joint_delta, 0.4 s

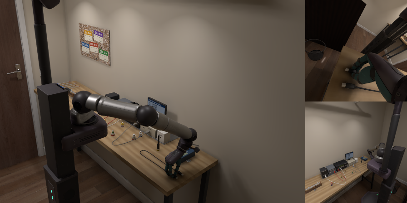R joints 64 90 52 62 108 -96 8, 383 -364 15, -5 -10 -99, -97 23 2, 7, tips 15 37 124, 23 58 126, 6 59 125, -10 41 58, -21 40 52. Torso joints 844. Base. Camera -537 -1163 969, 62 67 -40, 74 -67 4

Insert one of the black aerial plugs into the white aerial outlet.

R516424519625503487515493t503523491i498486495m500491496r499501499l500500499 B500500500
